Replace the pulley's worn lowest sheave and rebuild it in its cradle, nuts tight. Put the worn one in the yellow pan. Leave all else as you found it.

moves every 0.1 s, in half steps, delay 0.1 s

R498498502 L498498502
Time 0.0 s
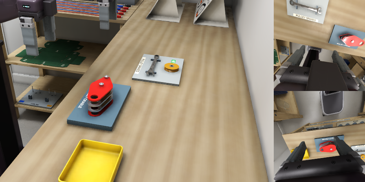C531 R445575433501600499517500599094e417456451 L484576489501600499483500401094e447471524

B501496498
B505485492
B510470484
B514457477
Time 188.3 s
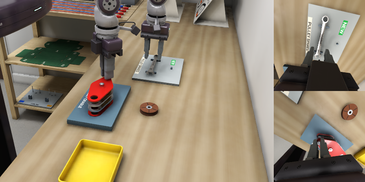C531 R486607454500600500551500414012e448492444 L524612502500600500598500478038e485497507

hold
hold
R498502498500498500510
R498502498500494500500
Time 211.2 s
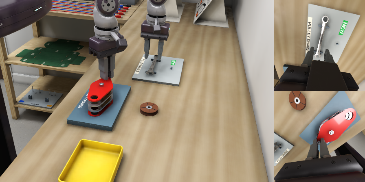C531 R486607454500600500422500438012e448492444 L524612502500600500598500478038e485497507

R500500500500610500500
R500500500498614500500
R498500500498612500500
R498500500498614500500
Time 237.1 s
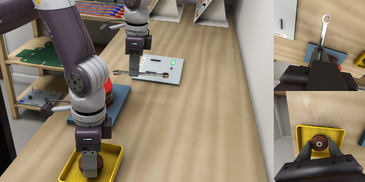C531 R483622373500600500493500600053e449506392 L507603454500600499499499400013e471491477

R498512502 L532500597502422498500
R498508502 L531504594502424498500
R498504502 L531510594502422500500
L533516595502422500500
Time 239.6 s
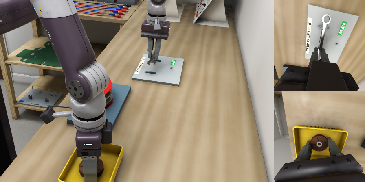C531 R483625373500600500493500600053e450509392 L524612503500600500598500479013e485496508

L496532501500502500500
R500496500 L498534502
R498484502 L498528502
R498468502 L498522500
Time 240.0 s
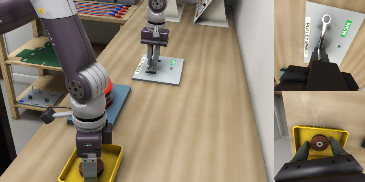C531 R484625373500600500493500600068e450509392 L524619503500600500597500478013e487502508

R496448503 L496514501
R494430503 L496508501
R487414504
R483408508 L498500500
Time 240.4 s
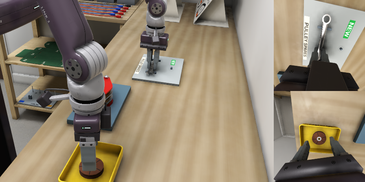C531 R483612373500600499493501600068e447500393 L524622503500600500597500478013e488505508

R480414512
R480426512
R483446508
R489466507
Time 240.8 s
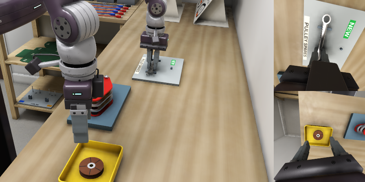C531 R479595376501600499493501600068e441485397 L524622503500600500598500478013e488505508

R494482503
hold
hold
hold
hold
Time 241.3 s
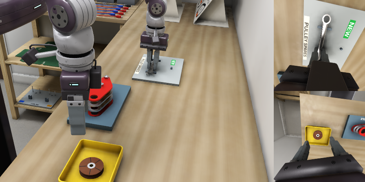C531 R478592376500600500493500600068e439482398 L524622503500600500597500478013e488505508

L498498502500500500537
hold
hold
hold
hold
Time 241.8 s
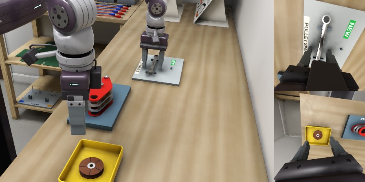C531 R478592376500600500493500600068e439482398 L524622503500600500597500478050e488505508

hold
L498494500
L498488500
L498482500
L498470500
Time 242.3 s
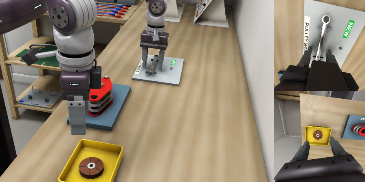C531 R478592376500600500493500600068e439482398 L524621503500600500597500478050e488504508

L498454502
L494436503
L485422504
L469416506
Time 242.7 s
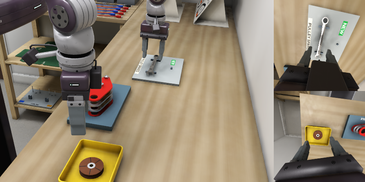C531 R478592376500600500493500600068e439482398 L523610503500600500597500478050e485496508

L452418510
L446430513
L448446512
L461462509
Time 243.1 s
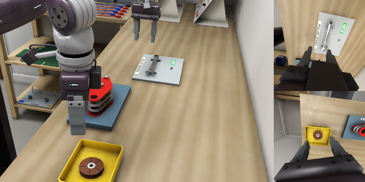C531 R478592376500600500493500600068e439482398 L514594505501600500597499478050e476481510

L473474507
L485486504
hold
hold
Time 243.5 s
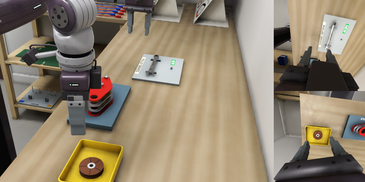C531 R478592376500600500493500600068e439482398 L509590506500600500597500478050e470475511

hold
hold
hold
hold
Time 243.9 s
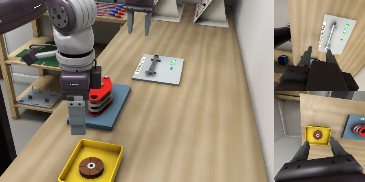C531 R478592376500600500493500600068e439482398 L509590506500600500597500478050e470475511

hold
hold
hold
hold
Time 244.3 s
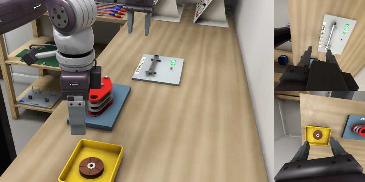C531 R478592376500600500493500600068e439482398 L509590506500600500597500478050e470475511

done
